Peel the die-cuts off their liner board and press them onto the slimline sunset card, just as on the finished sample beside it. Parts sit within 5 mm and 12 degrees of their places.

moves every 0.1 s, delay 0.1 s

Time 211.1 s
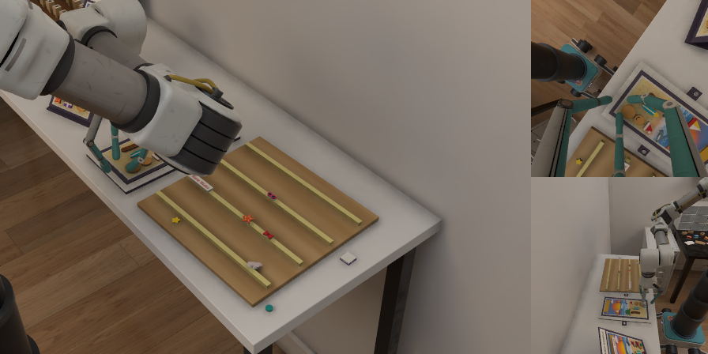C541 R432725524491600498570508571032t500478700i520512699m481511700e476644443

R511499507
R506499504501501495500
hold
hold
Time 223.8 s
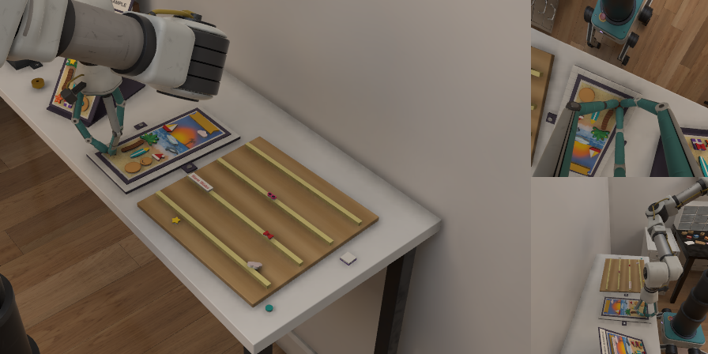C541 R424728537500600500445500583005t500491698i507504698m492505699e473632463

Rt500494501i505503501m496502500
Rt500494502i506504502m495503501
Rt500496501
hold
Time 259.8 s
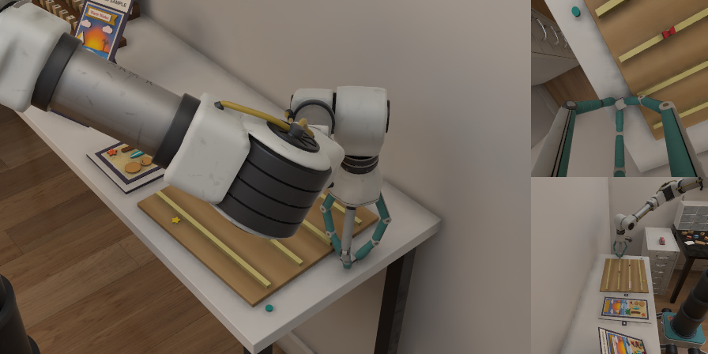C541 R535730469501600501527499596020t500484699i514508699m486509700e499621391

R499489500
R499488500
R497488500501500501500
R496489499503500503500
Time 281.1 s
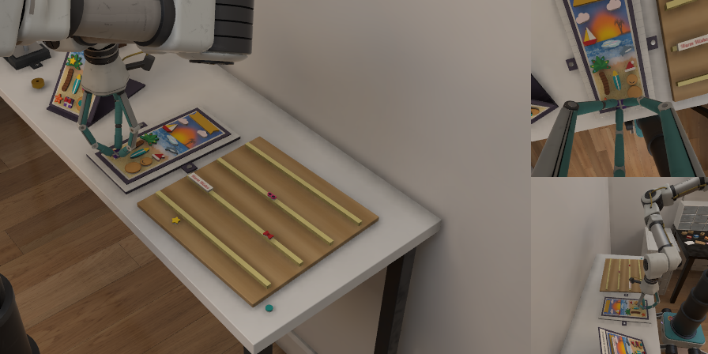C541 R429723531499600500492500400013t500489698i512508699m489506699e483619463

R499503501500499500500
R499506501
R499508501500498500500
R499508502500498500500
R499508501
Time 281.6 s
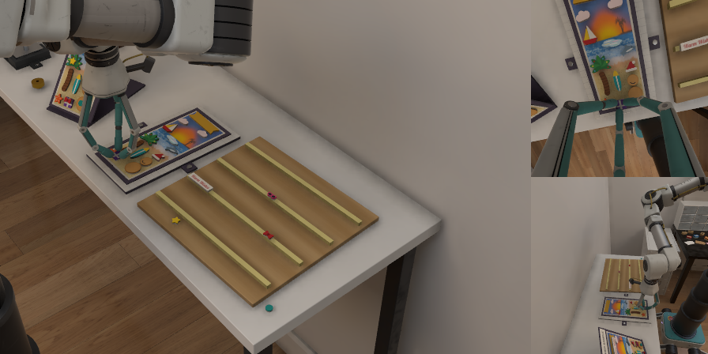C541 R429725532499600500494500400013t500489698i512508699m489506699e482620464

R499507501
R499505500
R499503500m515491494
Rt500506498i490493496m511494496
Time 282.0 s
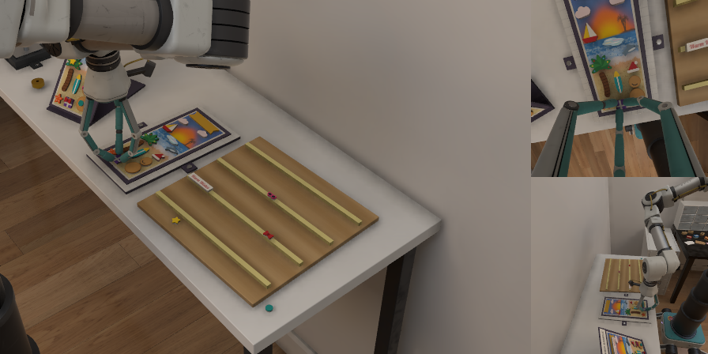C541 R429727532499600500495500400013t500489698i512508699m489506699e481621464

Rt500498500i498498499m502499499
Rt500493502i504501501m496503501
Rt500492502i505502501m494503501
Ri506503501
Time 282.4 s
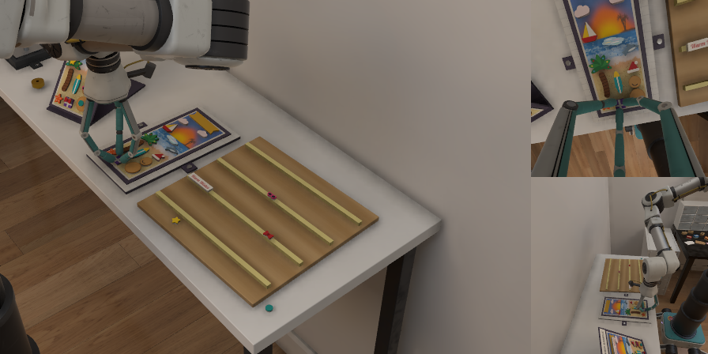C541 R429728532499600500495500400017t500485699i513507699m488507699e481621464

Rt500498500
Ri501501500
hold
R499497500
R499494500
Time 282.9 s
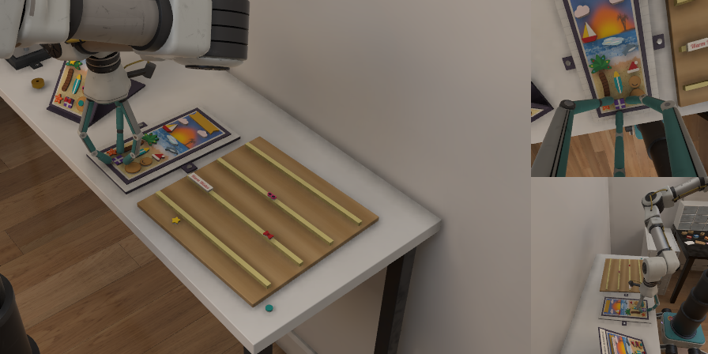C541 R429728532499600500495500400026t500481699i517510699m483509699e481621464

R499491500
R499489500
hold
hold
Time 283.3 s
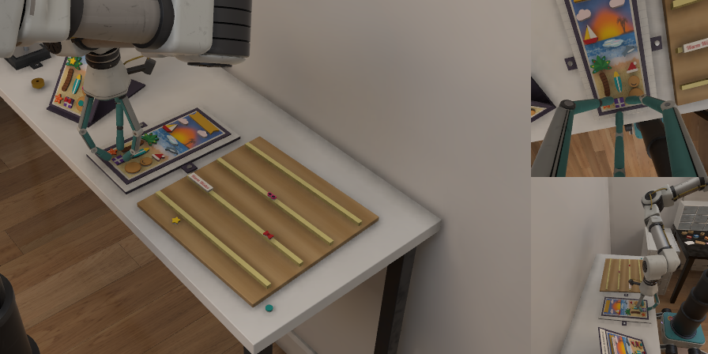C541 R429725532499600501495500400026t500481699i517510699m483509699e482620464

hold
hold
hold
R498499497496500502500
R498500493492500505500
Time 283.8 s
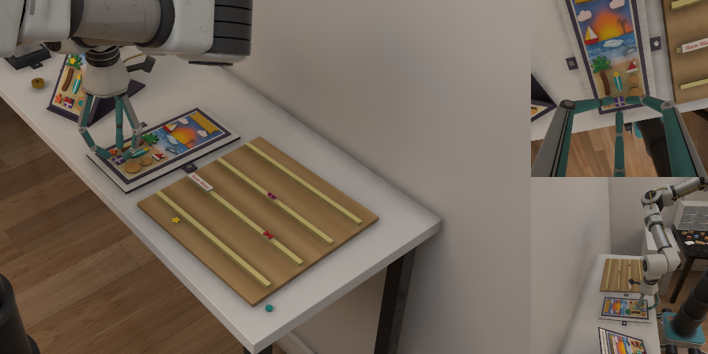C541 R429725531499600500495500400026t500481699i517510699m483509699e482619464

R498500491489500506500
R498500490489500507500
R498502493492500505500
R498504496
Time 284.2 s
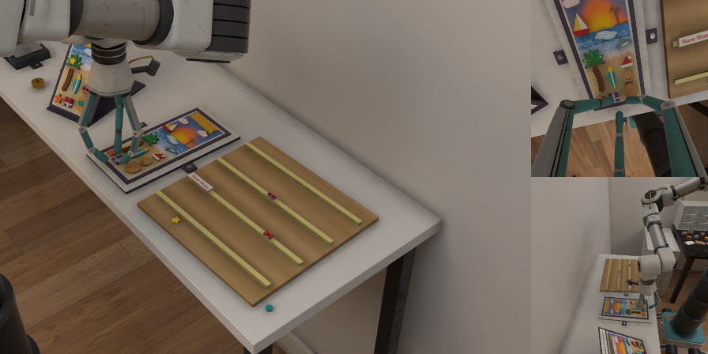C541 R429725528492599489495488401026t500481699i517510699m483509699e481619465

R498505498
R498505499
hold
hold
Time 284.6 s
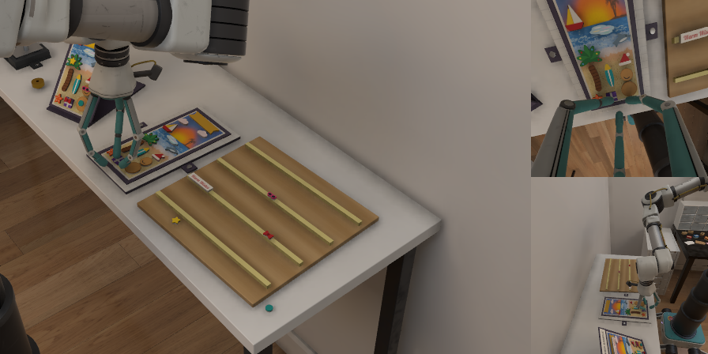C541 R428727527491599487495487401026t500481699i517510699m483509699e481620465

hold
hold
R499500500
hold
R499501500
hold
hold
R499501500
Rt500499501
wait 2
R499499500
R498496500t500498501
R492495502
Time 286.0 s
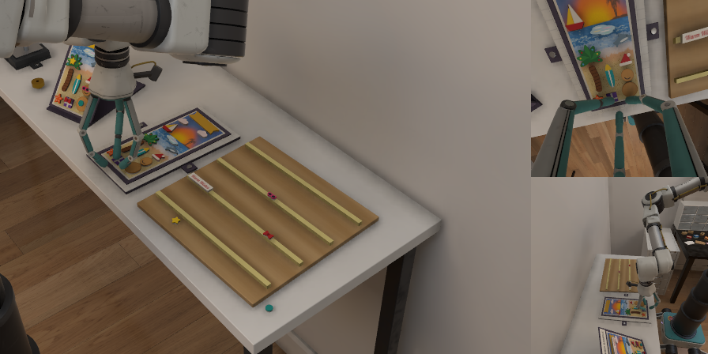C541 R428727527491599488495487401025t500482700i517510699m483509699e481620465

R486496505
R485499505t500500499
R490503503
R496504501
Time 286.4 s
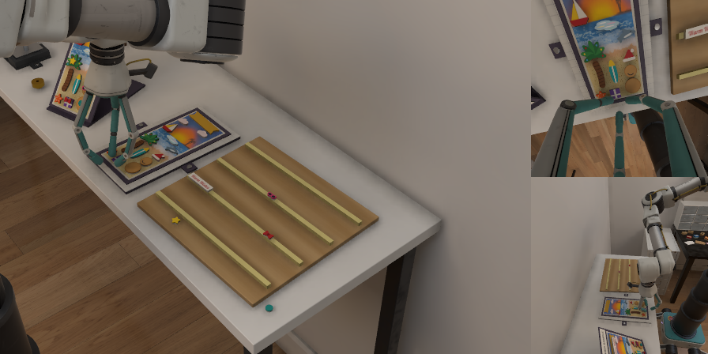C541 R425726529491599487495487401026t500480700i517510699m483509699e479621467

R499504500
hold
R500500500
R501499500
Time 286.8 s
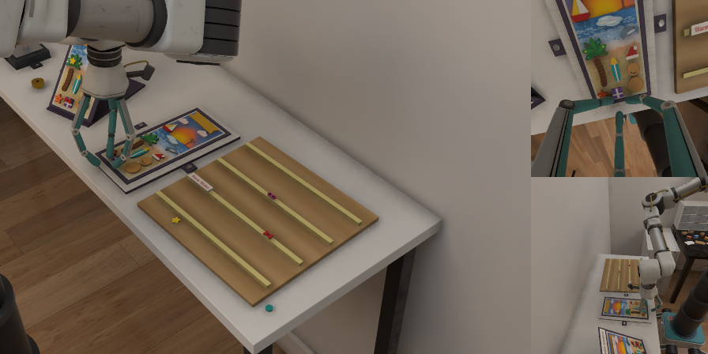C541 R425727529491599487495487401026t500481699i517510699m483509699e478621467

R502499499
hold
hold
R497494501
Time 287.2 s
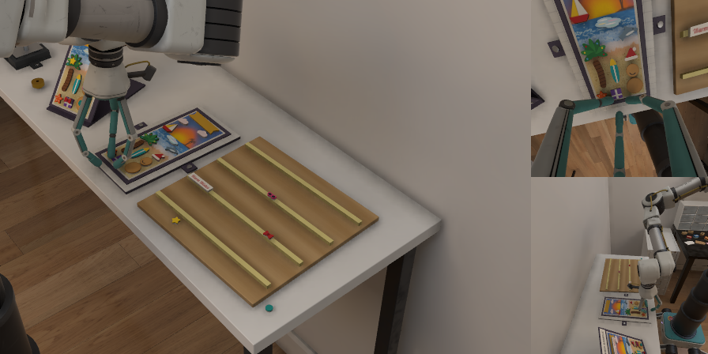C541 R425727528491599487495487401026t500481699i517510699m483509699e479621466

R496490502500500499500
R500489504504500497500
R506493506508500494500
R510497506510500493500
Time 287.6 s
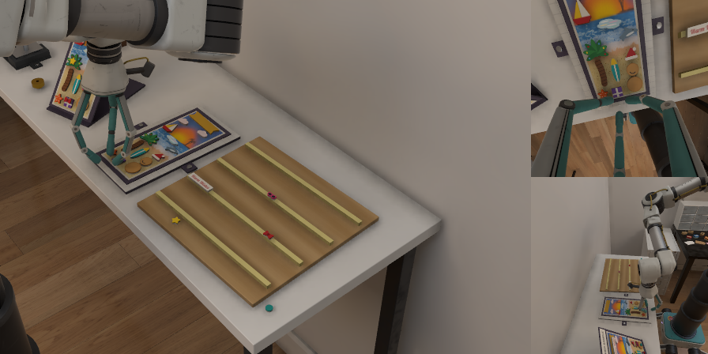C541 R425725529492599489495489401026t500481699i517510699m483509699e480620466

R510498506510500494500
R506499504508500496500
hold
R500499501
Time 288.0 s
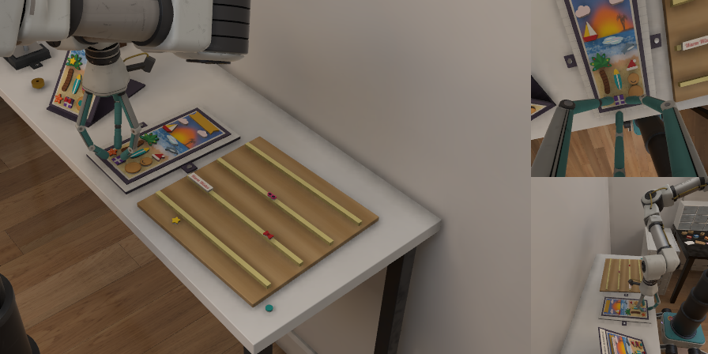C541 R429725532499600499495499400026t500481699i517510699m483509699e482620464

hold
hold
hold
R499494500
R499488500
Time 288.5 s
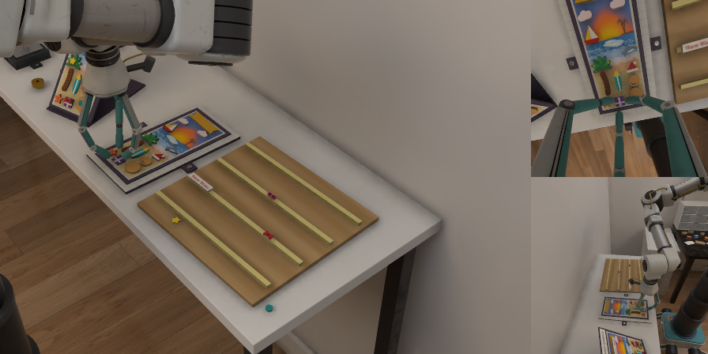C541 R429724532499600501495500400026t500481699i517510699m483509699e482619464

R499485500
R499486500
hold
R499495500
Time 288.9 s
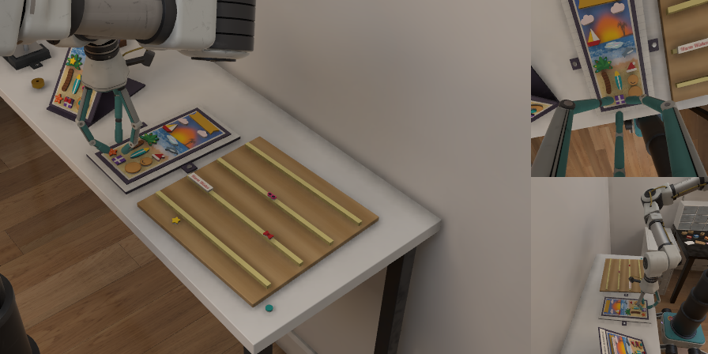C541 R429720532499600501495501400026t500481699i517510699m483509699e484617464

hold
hold
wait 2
Rt500489503i509505503m490506503
Rt500464506i531518506m469518506
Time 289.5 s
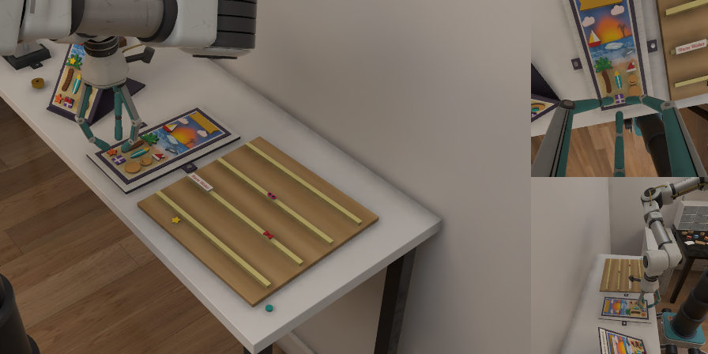C541 R429720532499600501495500400026t500480699i517510699m483509699e484617464

Rt500443503i552530503m448530503
Rt500443498i555532497m446532497
Rt500459494i537521494m463522494
hold
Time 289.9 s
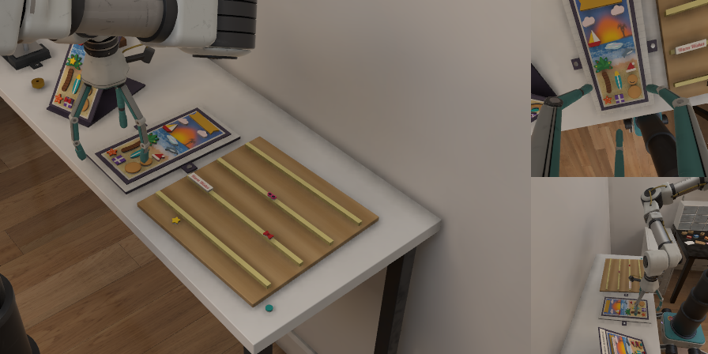C541 R429720532499600500495500400157t500417703i574543703m426543703e484617464

hold
hold
R500499499t500503500i498499500m502499500
R502498498500502499500t500509500i493496500m507496500
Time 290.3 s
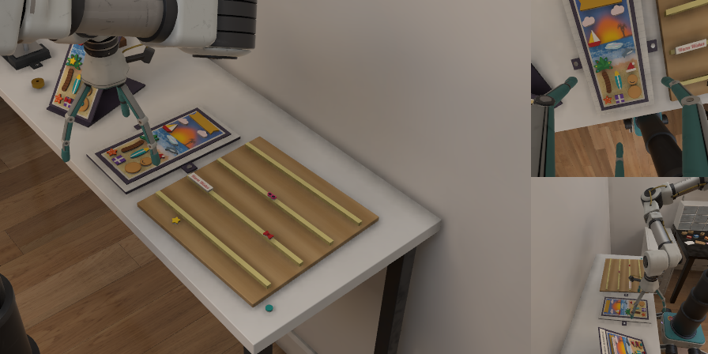C541 R429720532499600500495500400175t500405699i583548700m417548700e484617463

R506498497500504499500t500512500i490494500m510494500
R509498495500506500500t500512500i491495499m509494499
R512498494500507500500t500512500i491495499m509495499
R513498493500508500500t500512500i490495500m509494500
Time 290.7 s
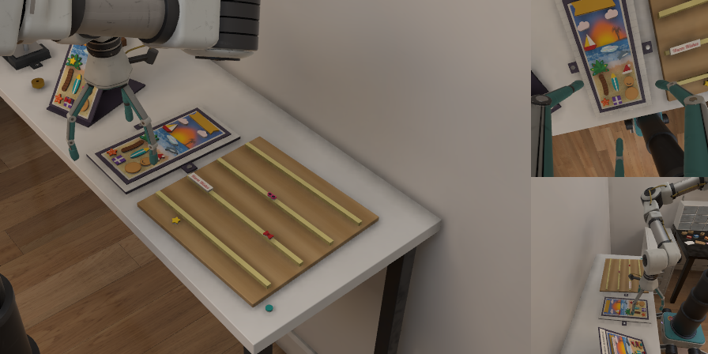C541 R432719530499600501489500401148t500420700i570541699m430541699e485617461

R513499493500508500500t500512500i489494500m511494500
R513499492500509500500t500512500i489494500m511494500
R514499492499509500500t500512500i490494500m510494500
R514499492500509500500t500512500i490494500m511494500
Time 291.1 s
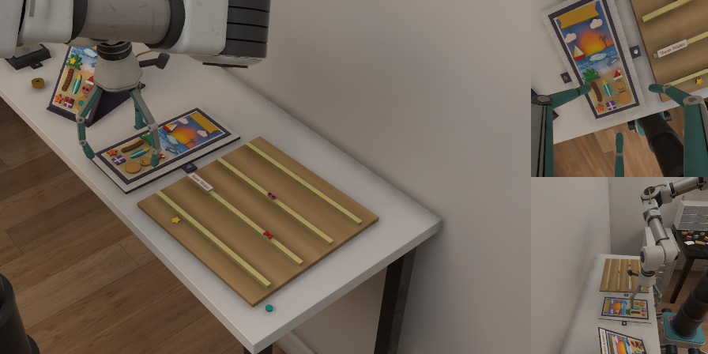C541 R437719528499600501480500402117t500436699i557533699m443533699e488617457

R514499492500508500500t500512500i489494500m511494500
R513500493500508500500t500512500i490494500m511494500
R513500493500508499500t500512500i490494500m510494500
R513500493499509499500t500512493i490494499m510494499
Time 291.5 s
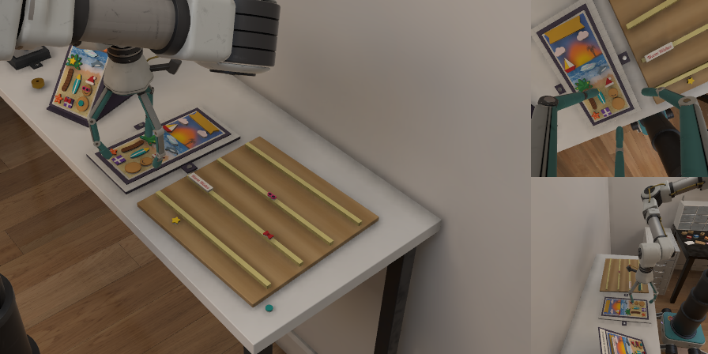C541 R442719526499600501471500404087t500452699i544526699m456526699e491617453

R514499492499509499500t500512483i490494491m510494490
R514499492500509500500t500512473i490494482m510494481
R514499492500508500500t500512476i490494471m510494471
R514499492500508500500t500511485i491494477m509495478
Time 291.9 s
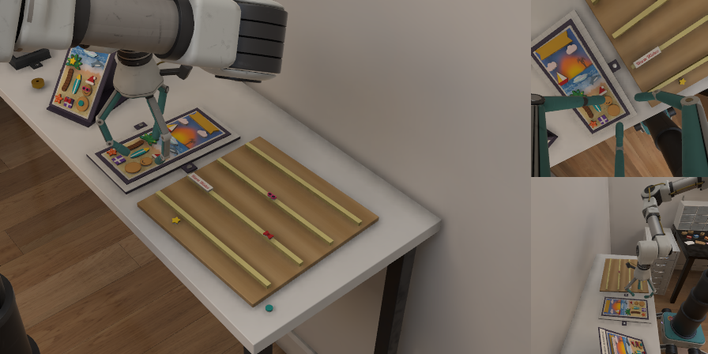C541 R446719523500600500462500408052t500469673i529517681m471517680e493617449

R514499492500508500500t500510495i491495487m509495488
R513499493500509500500i491495497m509495497
R513499493500509500500t500505500i495497499m505497499e507496489
R513499493500509500500t500504500i495497500m505497500
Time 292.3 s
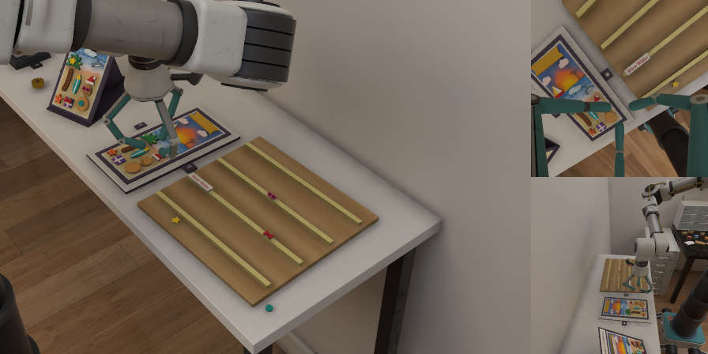C541 R451719521499600500453500412029t500479668i518511668m482511668e495617445

R514499493500508500500t500502499i498499499m502499499
R514500492500508500500t500504498i495497498m505497498
R514499492500508500500t500501500i499500500m501499500
R514499492500509499500t500500501i500500501
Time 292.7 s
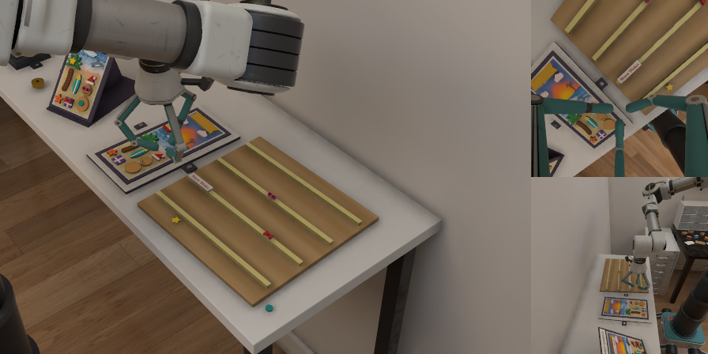C541 R456719518499600501445500416020t500484666i514508666m486508666e497616442

R514499493500509499500
R513499493499509500500
R513499493499509500500
R514499492500509500500
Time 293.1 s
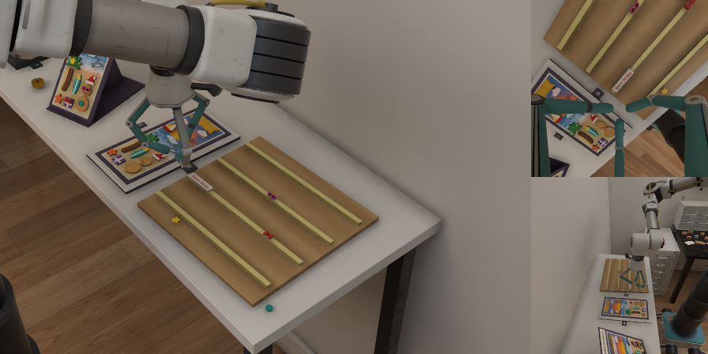C541 R461719516499600500437500422023t500482668i516509668m485509667e498616438

R514500492500508500500
R514500492500508500500
R513502493500508500500
R512504493500508499500
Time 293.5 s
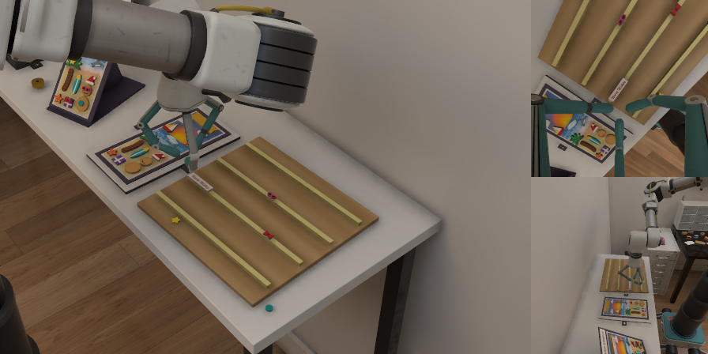C541 R466720513499600500430500428023t500482668i516509668m485509667e500616434

R510506494500507499500
R507507496
R504506498
R501504500500501500500
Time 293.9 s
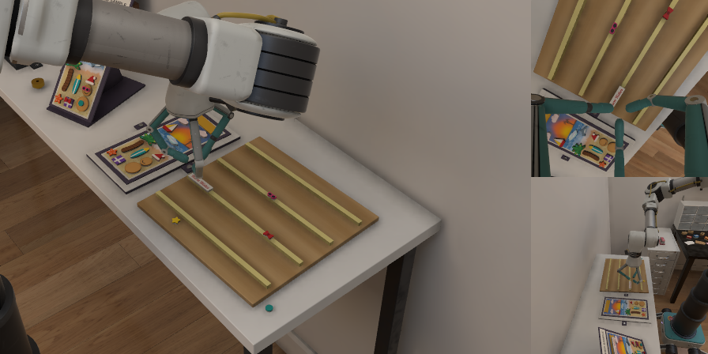C541 R469722511500600500426500433023t500482668i516509668m485509667e500617432

R499502500
R498502500
R498510500
R499518500
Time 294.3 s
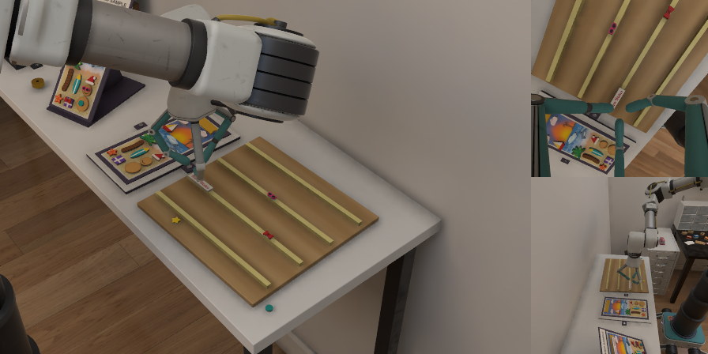C541 R469723511500600500426500433023t500482668i516509668m485509667e500617432

R499517500
R499511500
hold
hold
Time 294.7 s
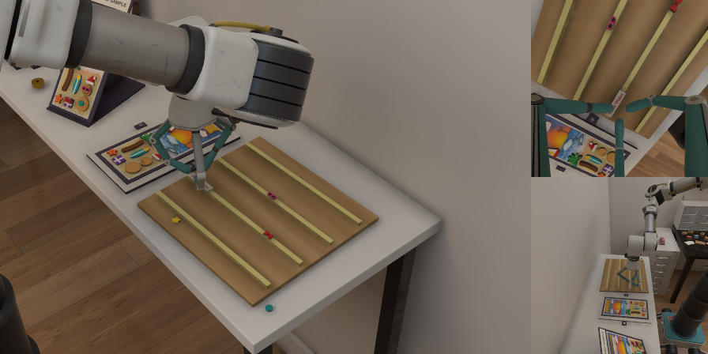C541 R469728511500600500426500433023t500482668i516509668m485509667e498620432

hold
hold
R499503501
R500508502
R500511503
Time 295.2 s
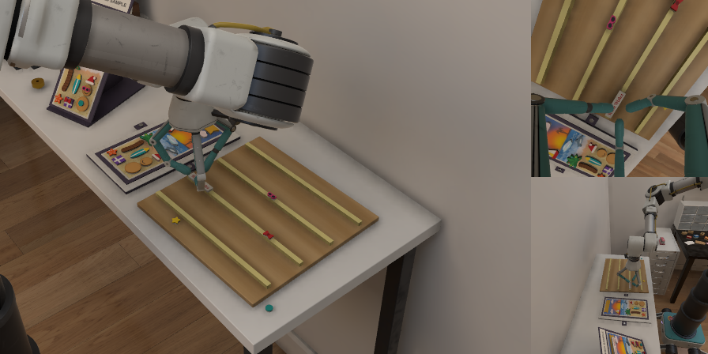C541 R469729512500600500426500433023t500482668i516509668m485509667e498620432

R501513504
R500512503
R500510502500500500500
R499506501
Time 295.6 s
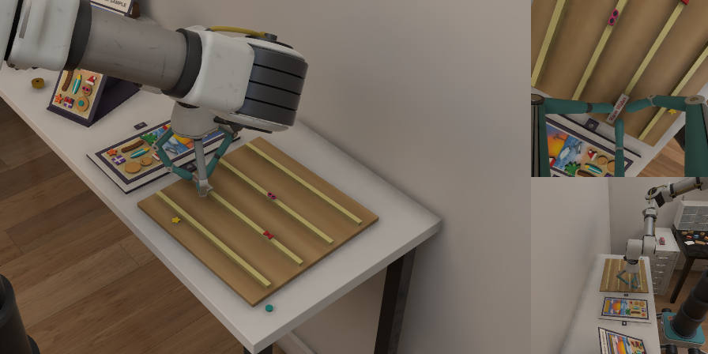C541 R469733512499600500426500433023t500482668i516509668m485509667e497623433

R499503500
hold
hold
Rt500503500i497498500m502499500
Rt500505500i496497500m504498500
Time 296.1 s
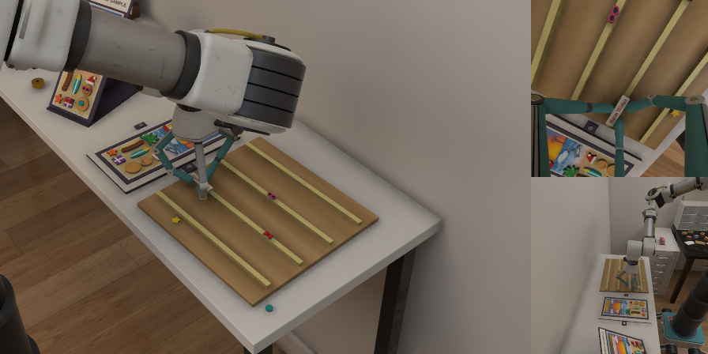C541 R469734512499600500426500433022t500483668i515509668m485509667e496623434

Rt500505500i496497500m504498500
Rt500501500i495497500m504497500
Rm499500500
Ri495497499
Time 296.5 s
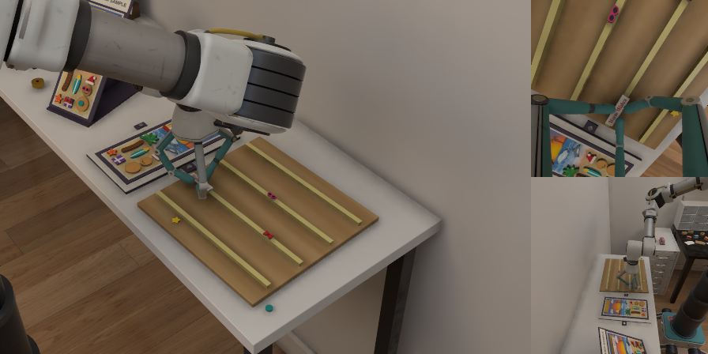C541 R469734512499600500426500433015t500485668i511507669m488507668e496623433

R499500501i495496499
hold
Ri495495499
hold
Ri495495499
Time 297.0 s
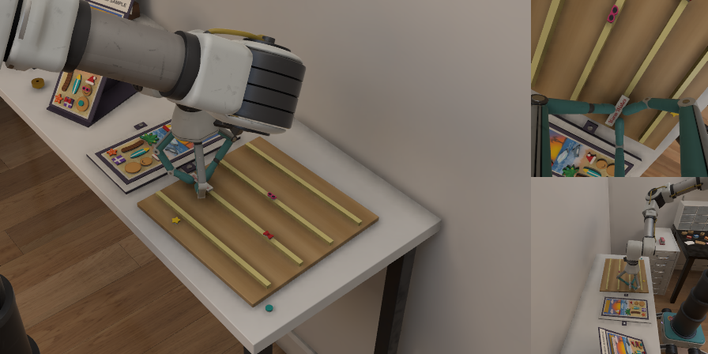C541 R469734512499600500426500433014t500485668i507507669m487508668e496623433

Ri495494499
Rt500502499i498496497m502499499
Rt500503498i498495496m503498498
Ri498495496
Rm502499499
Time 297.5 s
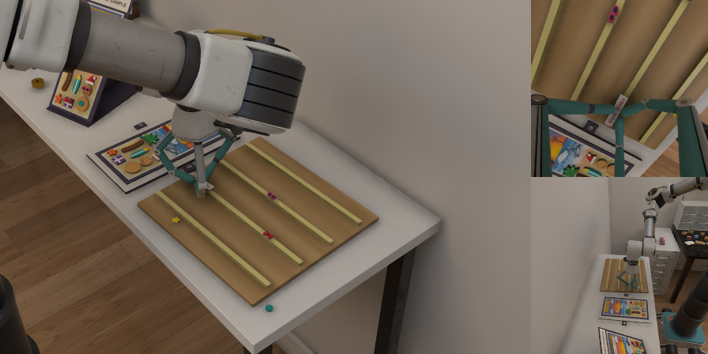C541 R469734513499600500426500433010t500486667i505506667m489506666e496623434

hold
hold
hold
hold
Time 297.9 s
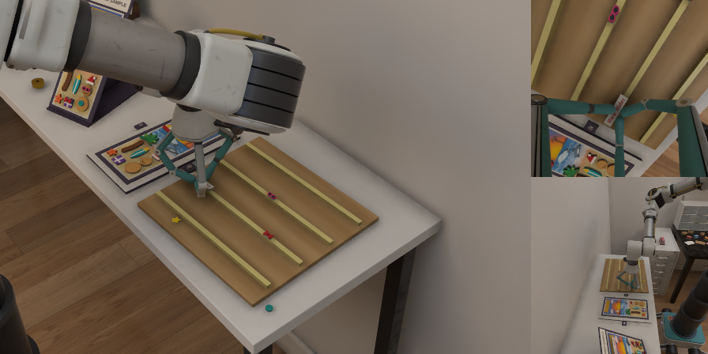C541 R469734513499600500426500433009t500486667i505506667m490506666e496623434

hold
R499500499
hold
hold
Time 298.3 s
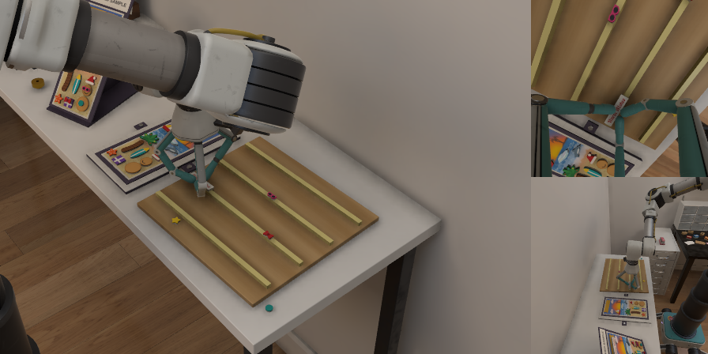C541 R469734513499600500426500433009t500486667i505506667m490506666e496623434

R499496500
R499492501
R498488508
R498487519500501500500
R496488539500502500500
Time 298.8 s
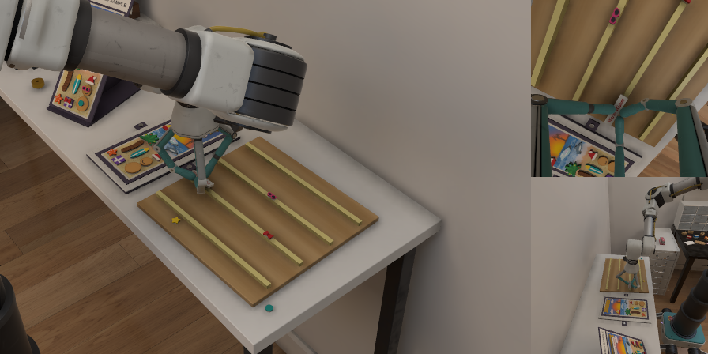C541 R469732514499600500426500433009t500486667i504505667m490506666e496622435

R496491559500503500500
R494493574500503500500
R493496581500503499500
R493498582500503499500
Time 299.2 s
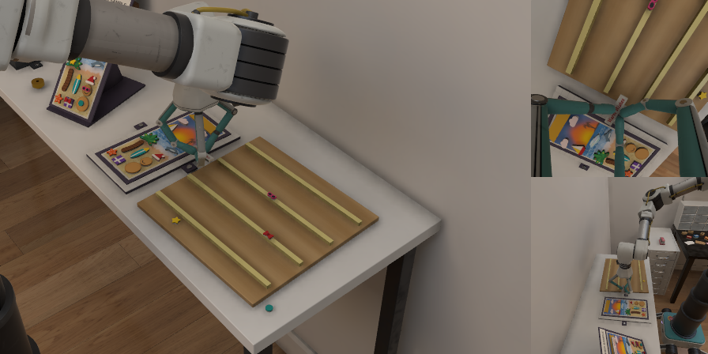C541 R468730535499600500424499435009t500486667i504505667m490506666e488622452

R493500577501503499500
R494500563501503499500
R496500545
R498499525
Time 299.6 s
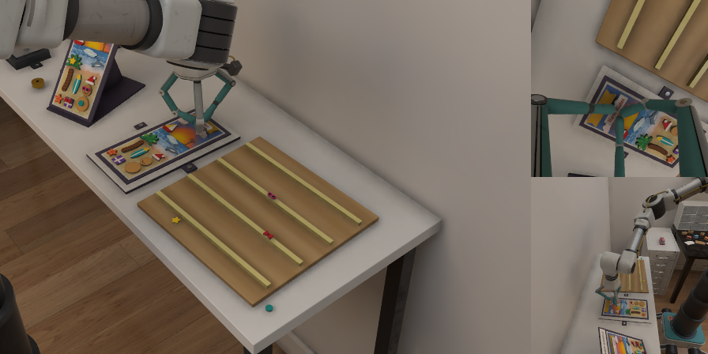C541 R467730557499600500422499438009t500486667i504505667m490506666e473623471

R498499511
hold
hold
hold
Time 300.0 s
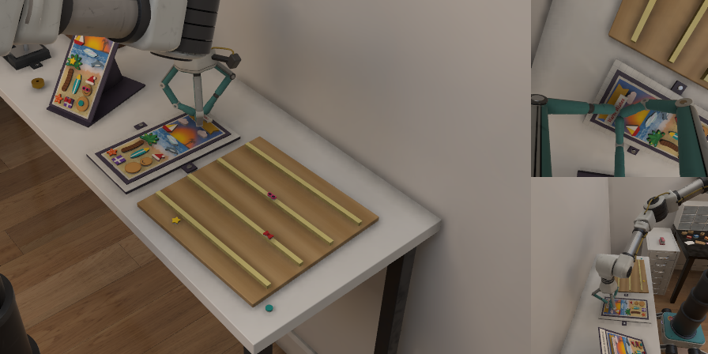C541 R466730560500600500422500438009t500486667i504505667m490506666e470623474

R499503501
R500507502
R501510502
R501511502500499499500
R500510502
